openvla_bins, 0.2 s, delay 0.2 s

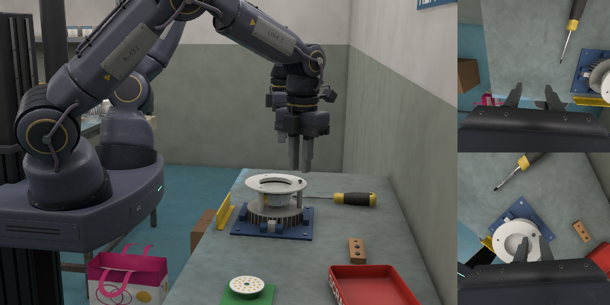R 154 28 1061, 0 97 24, 70 17 -70, 22. L 143 -44 1310, 0 97 24, -20 23 -95, 47. Base. Camera 415, 0 -97 -24

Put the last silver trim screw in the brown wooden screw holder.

128 133 129 128 128 128 50 128 128 128 128 128 128 109 128 128 128
